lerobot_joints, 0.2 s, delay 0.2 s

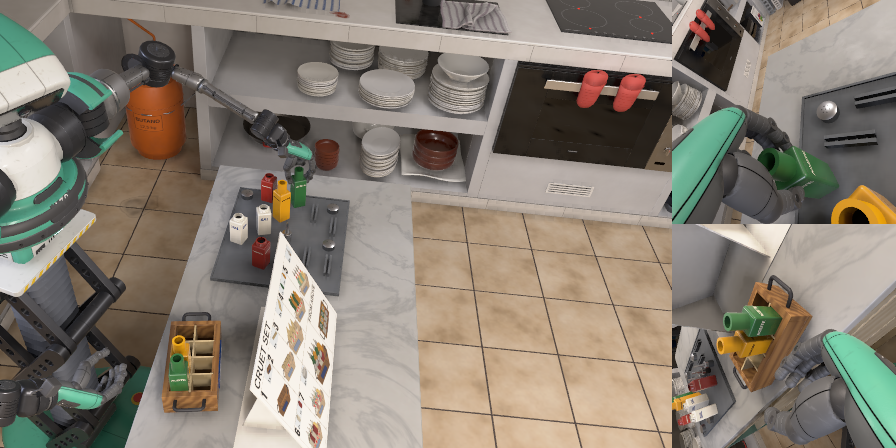R joints -50 66 22 125 120 -38 52, 323 -194 139, -2 100 -7, 68 -4 -74, 30, tips 15 24 125, 21 70 125, 4 69 125, -12 70 122, -28 72 109. L joints 98 94 -115 96 53 -49 62, 427 585 101, -1 0 -100, -75 -67 0, 32, tips 15 -22 124, 23 -69 125, 6 -69 125, -9 -41 59, -21 -40 54. Torso joints 351. Base. Camera 917 -818 1232, -19 73 -66, 94 32 9
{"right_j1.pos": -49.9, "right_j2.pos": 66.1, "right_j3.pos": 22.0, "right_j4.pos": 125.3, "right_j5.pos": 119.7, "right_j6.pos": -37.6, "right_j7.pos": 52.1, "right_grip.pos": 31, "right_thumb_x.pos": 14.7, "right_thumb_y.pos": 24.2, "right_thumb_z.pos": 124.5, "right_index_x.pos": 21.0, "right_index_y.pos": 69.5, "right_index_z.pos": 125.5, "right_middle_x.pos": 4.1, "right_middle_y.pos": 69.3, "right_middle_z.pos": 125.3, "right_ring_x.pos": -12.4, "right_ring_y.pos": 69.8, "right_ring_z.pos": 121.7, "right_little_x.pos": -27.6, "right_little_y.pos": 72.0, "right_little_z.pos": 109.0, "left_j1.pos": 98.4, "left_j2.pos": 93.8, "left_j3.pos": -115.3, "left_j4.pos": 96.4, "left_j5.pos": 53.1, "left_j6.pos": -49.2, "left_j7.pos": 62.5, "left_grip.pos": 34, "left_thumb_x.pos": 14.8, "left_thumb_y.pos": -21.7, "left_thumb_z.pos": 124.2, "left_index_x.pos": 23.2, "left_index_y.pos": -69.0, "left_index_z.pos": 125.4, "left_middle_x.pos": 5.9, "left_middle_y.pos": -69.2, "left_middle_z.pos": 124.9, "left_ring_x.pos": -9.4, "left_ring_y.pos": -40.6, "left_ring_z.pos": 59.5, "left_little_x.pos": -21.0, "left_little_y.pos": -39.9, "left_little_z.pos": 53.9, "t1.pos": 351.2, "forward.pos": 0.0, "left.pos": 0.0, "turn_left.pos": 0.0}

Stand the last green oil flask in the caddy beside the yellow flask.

{"right_j1.pos": -50.0, "right_j2.pos": 65.9, "right_j3.pos": 22.2, "right_j4.pos": 125.3, "right_j5.pos": 119.7, "right_j6.pos": -37.8, "right_j7.pos": 52.0, "right_grip.pos": 32, "right_thumb_x.pos": 15.1, "right_thumb_y.pos": 23.7, "right_thumb_z.pos": 124.5, "right_index_x.pos": 20.9, "right_index_y.pos": 69.5, "right_index_z.pos": 125.5, "right_middle_x.pos": 4.1, "right_middle_y.pos": 69.2, "right_middle_z.pos": 125.4, "right_ring_x.pos": -12.5, "right_ring_y.pos": 69.8, "right_ring_z.pos": 121.8, "right_little_x.pos": -27.5, "right_little_y.pos": 71.4, "right_little_z.pos": 108.9, "left_j1.pos": 101.2, "left_j2.pos": 96.6, "left_j3.pos": -109.0, "left_j4.pos": 99.7, "left_j5.pos": 57.0, "left_j6.pos": -56.6, "left_j7.pos": 55.6, "left_grip.pos": 18, "left_thumb_x.pos": 17.7, "left_thumb_y.pos": -47.4, "left_thumb_z.pos": 117.2, "left_index_x.pos": 21.7, "left_index_y.pos": -55.1, "left_index_z.pos": 121.7, "left_middle_x.pos": 5.8, "left_middle_y.pos": -59.1, "left_middle_z.pos": 121.5, "left_ring_x.pos": -10.5, "left_ring_y.pos": -40.7, "left_ring_z.pos": 57.2, "left_little_x.pos": -21.1, "left_little_y.pos": -41.1, "left_little_z.pos": 51.2, "t1.pos": 351.3, "forward.pos": 0.0, "left.pos": 0.0, "turn_left.pos": 0.0}
